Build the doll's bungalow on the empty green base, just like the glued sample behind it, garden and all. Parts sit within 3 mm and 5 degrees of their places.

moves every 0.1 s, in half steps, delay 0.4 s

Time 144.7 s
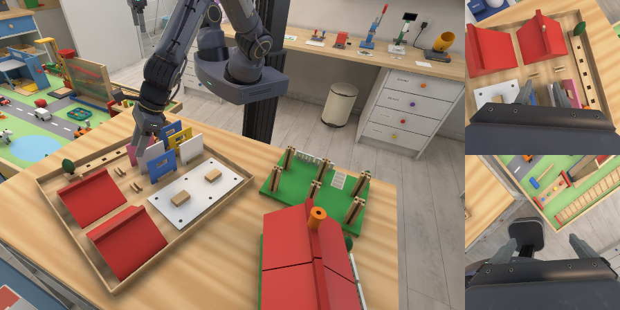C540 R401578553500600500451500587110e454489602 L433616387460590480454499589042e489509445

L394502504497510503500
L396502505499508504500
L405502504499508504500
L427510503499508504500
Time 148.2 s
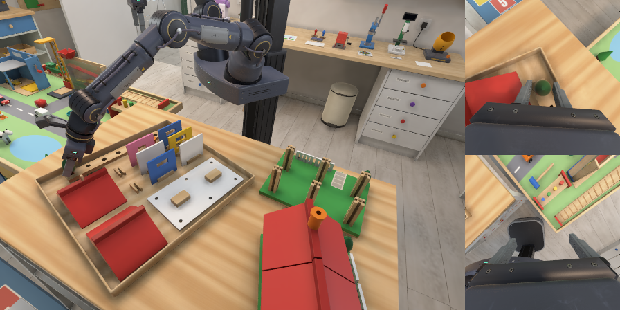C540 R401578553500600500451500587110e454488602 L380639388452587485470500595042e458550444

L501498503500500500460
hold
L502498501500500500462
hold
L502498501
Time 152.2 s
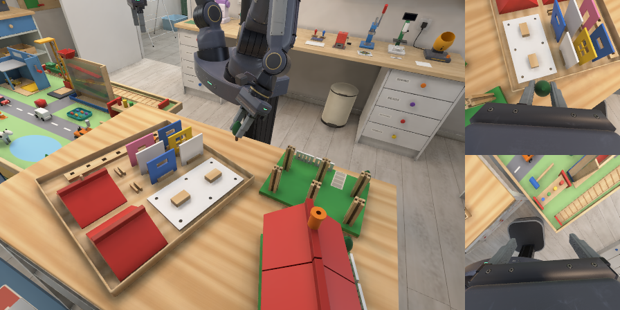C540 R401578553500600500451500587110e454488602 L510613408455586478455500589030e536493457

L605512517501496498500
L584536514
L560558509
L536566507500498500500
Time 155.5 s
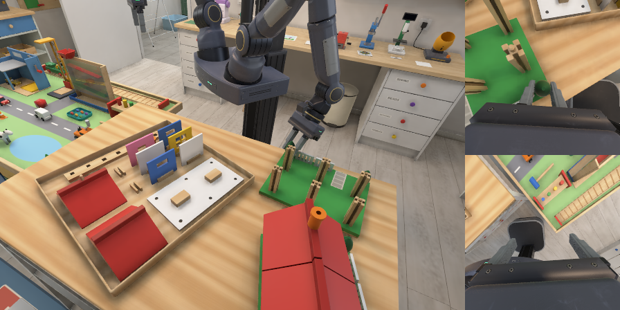C540 R401578553500600500451500587110e454488602 L554637415456586475450500587030e552513436

hold
hold
hold
hold
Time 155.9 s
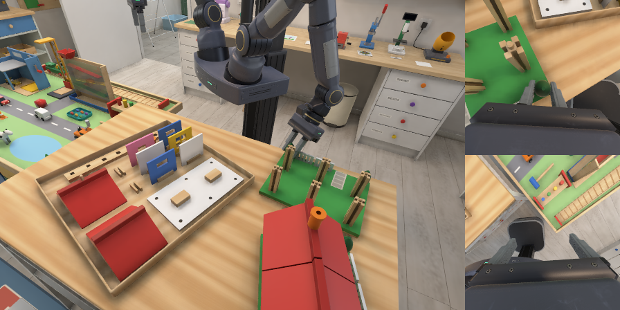C540 R401578553500600500451500587110e454488602 L554638415456586475450500587030e552514435

hold
hold
hold
hold
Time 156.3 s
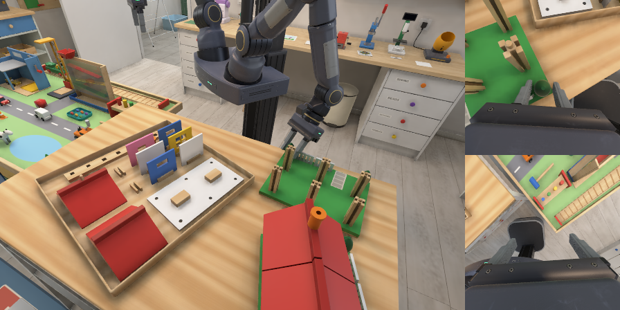C540 R401578553500600500451500587110e454488602 L554638415456586475450500587042e553515435

hold
hold
L499480502
L499458502
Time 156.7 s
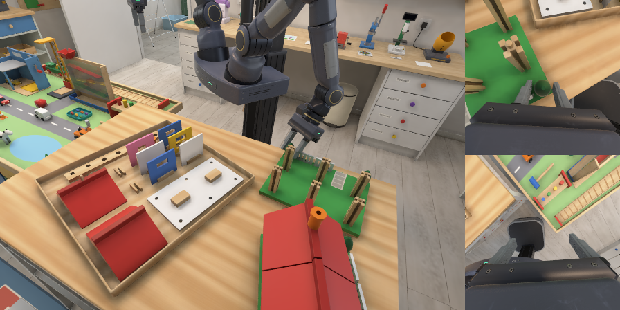C540 R401578553500600500451500587110e454488602 L554638415456586475450500587042e552515435

L497434501
L491420501503500499500
L466420500504496495500
L437434498505494491500
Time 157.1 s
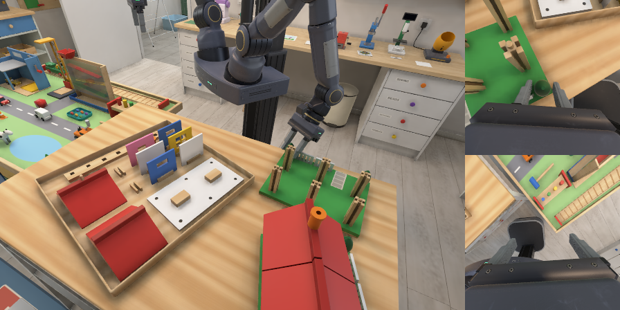C540 R401578553500600500451500587110e454488602 L554637415456586475450500587042e552513436

L413462498509492488500
L401484498512490485500
L396496498514488486500
L398498499514488486500
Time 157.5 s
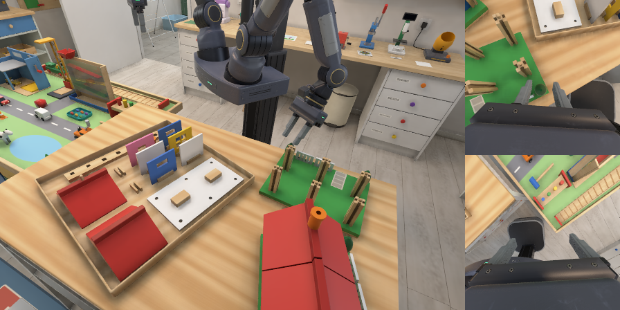C540 R401578553500600500451500587110e454488602 L551622415458587475449500586042e544501447

L404496499511490487500
L410496497509490486500
L411496497509490488500
L413496498510490489500
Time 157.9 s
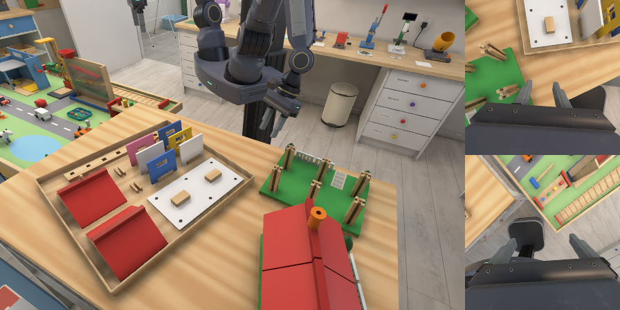C540 R401578553500600500451500587110e454488602 L531617414469593480443499582042e537492459

L413494500511488487500
L404496499512488485500
L396496498512488485500
L400496500511488487500
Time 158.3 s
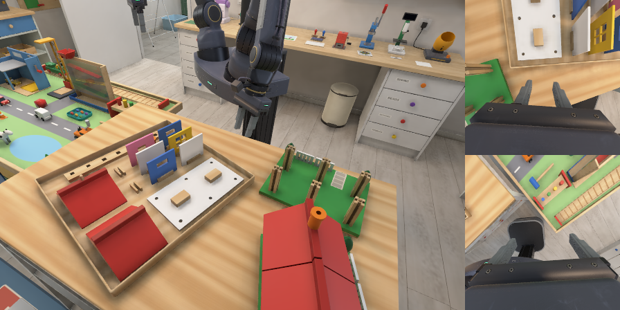C540 R401578553500600500451500587110e454488602 L511616413480597485438499578042e533491459

L406496500511490487500
L423506502510492491500
L444516501507494494500
L470522500503496497500
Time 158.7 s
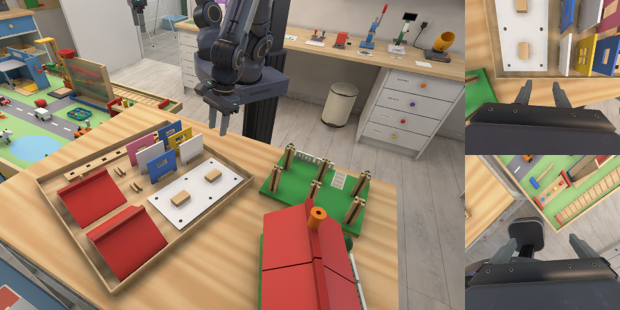C540 R401578553500600500451500587110e454488602 L490616413491599493431499573042e520493455

L489522500
L499514502
L503504503500500500500
hold
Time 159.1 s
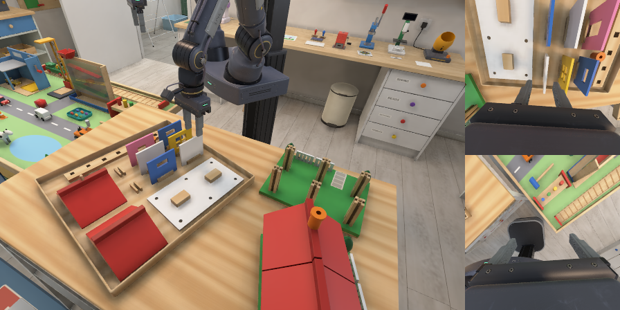C540 R401578553500600500451500587110e454488602 L473617412499600499427500568042e505497451

hold
hold
hold
hold
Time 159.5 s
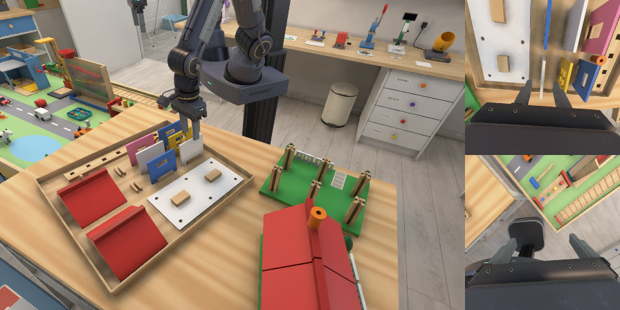C540 R401578553500600500451500587110e454488602 L472620412500600500427500568042e502499449

L503498499
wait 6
L501500503500500500482
hold
hold
hold
hold
hold
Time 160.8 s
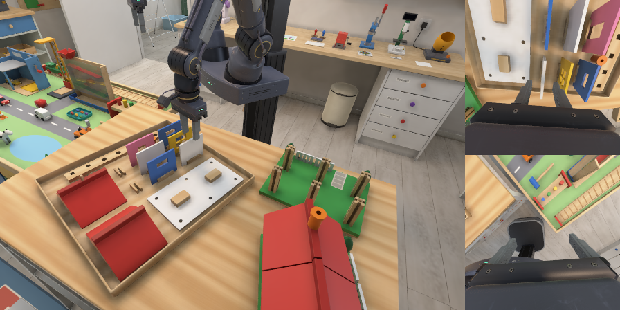C540 R401578553500600500451500587110e454488602 L472620412500600500427500568042e502499449

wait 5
L500512500
L500526500
L502534501
L501534503
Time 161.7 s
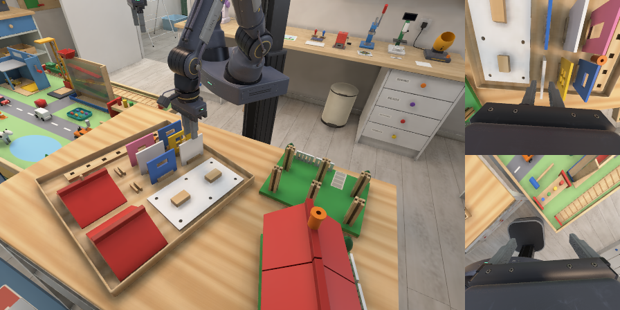C540 R401578553500600500451500587110e454488602 L472620412500600500427500568024e502499449

L501528503499498502500
L501520503
L501508503500500500500
hold
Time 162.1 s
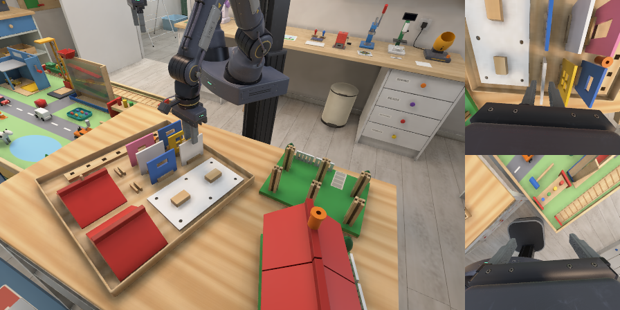C540 R401578553500600500451500587110e454488602 L472626412500600500427500568024e499502447

L500498500
hold
L502500501500500500476
hold
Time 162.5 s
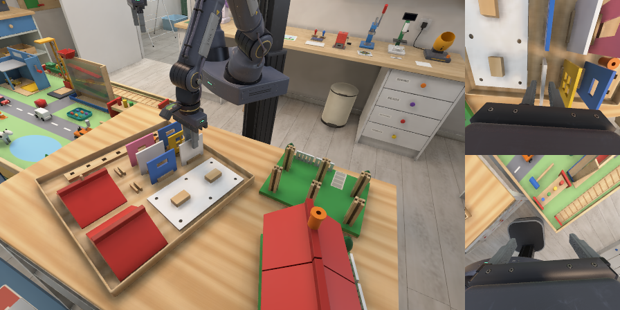C540 R401578553500600500451500587110e454488602 L472630412500600500426500568024e497504445

hold
hold
hold
hold
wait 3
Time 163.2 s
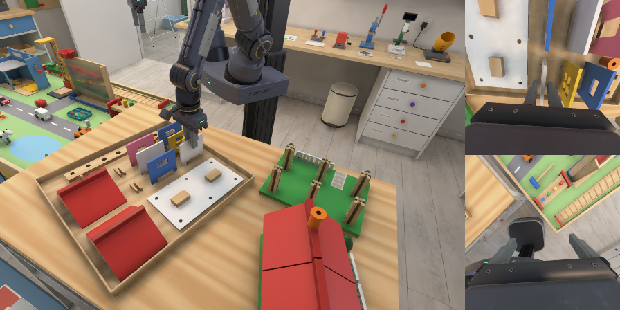C540 R401578553500600500451500587110e454488602 L472630412500600500426500568012e497504445

hold
L500480500
L503458499
L515440495500504500500
L533432485500512500500
L556440469499522502500
